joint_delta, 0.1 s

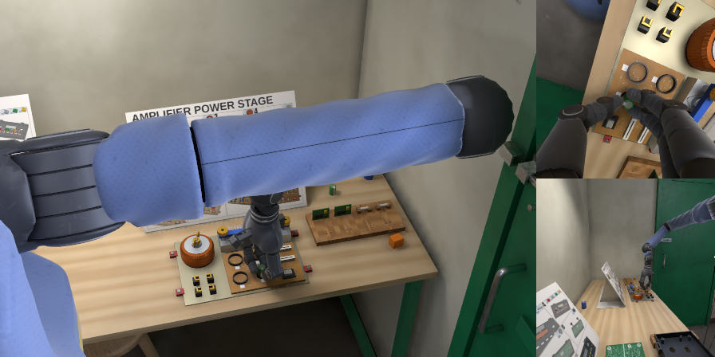R joints 55 93 -94 125 -52 -21 99, 390 -573 39, 7 2 -100, 96 26 7, 7, tips 0 -17 176, 15 10 177, -15 15 178. Torso joints 834. Base. Camera -591 -313 1180, 73 -21 -65, -27 -96 -1

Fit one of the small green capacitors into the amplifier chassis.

R536513492514472512505512t500493500i500511500m500508500 T496 B500500500
